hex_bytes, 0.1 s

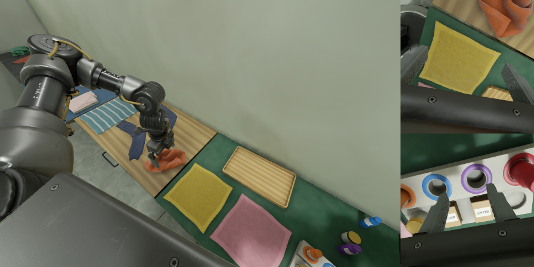R 534 725 -48, 0 100 0, 71 0 -71, 56. L -154 556 377, 0 100 0, 42 0 91, 110. Base. Head 25 48. Camera 816, 0 75 67, 100 0 0

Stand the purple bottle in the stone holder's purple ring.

90F7C07BF8008008007EB800800800800800800000800800800800800
